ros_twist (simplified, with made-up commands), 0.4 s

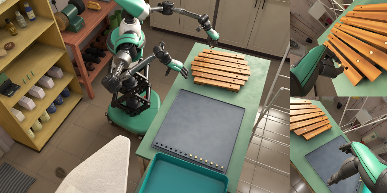R 346 -398 271, 0 0 -100, 100 0 0, 96, tips 15 -12 123, 21 106 124, 4 106 125, -12 107 122, -28 104 102. L 634 82 85, 0 -3 -100, -83 56 -2, 1, tips 15 -35 124, 16 -58 126, 6 -44 71, -10 -41 62, -21 -40 56. Base. Camera 285 -1537 1449, -8 63 -77, 100 5 -6

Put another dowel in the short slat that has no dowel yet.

right_twist: {linear: {x: 0.000, y: 0.000, z: 0.000}, angular: {x: 0.00, y: 0.00, z: 0.00}}
right_gripper: {position: 0.096}
right_thumb: {thumb_x: 0.000, thumb_y: 0.000, thumb_z: 0.000}
right_index: {index_x: 0.000, index_y: 0.000, index_z: 0.000}
right_middle: {middle_x: 0.000, middle_y: 0.000, middle_z: 0.000}
right_ring: {ring_x: 0.000, ring_y: 0.000, ring_z: 0.000}
right_little: {little_x: 0.000, little_y: 0.000, little_z: 0.000}
left_twist: {linear: {x: 0.003, y: 0.002, z: -0.056}, angular: {x: 0.01, y: -0.02, z: 0.02}}
left_gripper: {position: 0.000}
left_thumb: {thumb_x: 0.000, thumb_y: 0.000, thumb_z: 0.000}
left_index: {index_x: 0.000, index_y: 0.000, index_z: 0.000}
left_middle: {middle_x: 0.000, middle_y: 0.000, middle_z: 0.000}
left_ring: {ring_x: 0.000, ring_y: 0.000, ring_z: 0.000}
left_little: {little_x: 0.000, little_y: 0.000, little_z: 0.000}
cmd_vel: {linear: {x: 0.000, y: 0.000}, angular: {z: 0.000}}
